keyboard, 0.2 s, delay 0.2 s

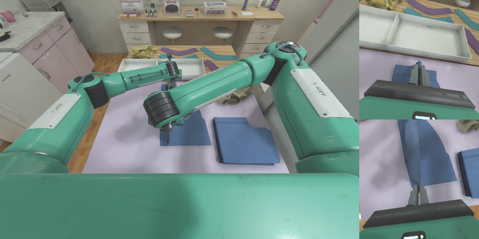R -44 436 278, 0 91 42, 100 -1 1, 5. L -42 549 713, 0 71 70, 100 1 -1, 7. Base. Head 0 56. Camera 1490, 0 83 55, 100 0 0

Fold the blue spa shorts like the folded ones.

R> d7 f10 j1 x1 L> d4 f3 j1 x1
